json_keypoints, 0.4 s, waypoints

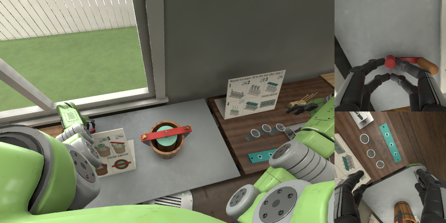R 446 -503 357, 0 0 -100, -100 10 0, 118, tips 18 -67 147, 18 67 147, -18 67 147, -18 -66 147. L 413 599 24, 0 0 -100, -100 -8 0, 19, tips 19 17 146, 18 -18 146, -18 -6 142, -18 6 142. Base. Head 9 57. Camera 102 11 876, 53 8 -84, 15 -99 0
{"right": {"points": [446.0, -503.1, 477.0, 514.6, -510.0, 357.0, 377.4, -496.6, 357.0], "thumb": [18.1, -67.2, 146.9], "index": [18.4, 66.6, 147.1], "middle": [-18.4, 67.2, 147.1], "ring": [-18.4, -66.4, 147.2]}, "left": {"points": [413.4, 599.5, 144.2, 393.4, 597.6, 24.3, 432.5, 600.9, 24.1], "thumb": [18.7, 17.3, 145.9], "index": [18.4, -17.9, 146.0], "middle": [-18.4, -6.2, 141.8], "ring": [-18.4, 6.2, 141.9]}, "base": [0.0, 0.0, 0.000], "head": [0.149, 1.000]}

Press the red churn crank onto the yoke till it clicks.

{"right": {"points": [446.1, -502.9, 477.2, 514.8, -509.7, 357.2, 377.4, -496.2, 357.2], "thumb": [18.1, -67.1, 146.9], "index": [18.4, 66.6, 147.2], "middle": [-18.4, 67.7, 147.0], "ring": [-18.4, -66.3, 147.2]}, "left": {"points": [432.1, 555.4, 220.5, 420.1, 558.5, 100.5, 443.8, 552.3, 100.5], "thumb": [18.7, 4.7, 140.9], "index": [18.4, 0.1, 139.0], "middle": [-18.4, -1.5, 139.5], "ring": [-18.4, 1.1, 139.7]}, "base": [-0.1, 0.1, 0.000]}
